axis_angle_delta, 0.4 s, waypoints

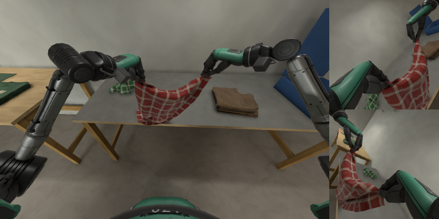R 527 -171 362, 31 35 -88, 59 65 47, 0, tips 19 44 125, 22 54 127, 5 44 124, -12 47 122, -28 49 109. L 483 88 362, 41 -21 -89, -79 41 -46, 0, tips 13 -45 124, 22 -49 125, 4 -49 126, -12 -47 122, -28 -49 110. Base. Head 0 42. Camera 104 -2 578, 71 0 -71, 0 -100 0

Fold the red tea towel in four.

right position: 0.3 0.2 -0.2; rotation: -0.75 -0.05 0.66 0.6; thumb: 0.1 3.7 -2.3; index: -0.4 -2.7 -1.3; middle: 0.0 -0.7 -0.5; ring: 0.0 0.0 0.0; little: 0.0 0.1 0.0
left position: 0.3 0.2 -0.1; rotation: -0.53 -0.61 -0.60 0.1; gripper: 0.0; thumb: 0.7 -3.7 -2.2; index: -0.3 2.1 -1.1; middle: 0.2 1.3 -0.8; ring: 0.0 0.0 0.0; little: 0.0 0.0 0.0
base: -3.0 -1.0 -2.4
head: -0.2 0.0
